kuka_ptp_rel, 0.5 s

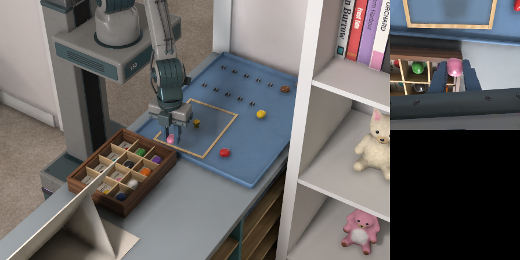R joints 31 39 -8 95 7 46 38, 501 -322 92, 1 0 -100, 98 18 1, 24. Torso joints 493. Base. Camera 1302 -1418 1291, -42 63 -65, 84 55 0

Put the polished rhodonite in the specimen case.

PTP_REL {A1 9.89, A2 4.38, A3 -2.40, A4 -7.58, A5 1.97, A6 3.34, A7 -4.67}
GRIP(20.5)
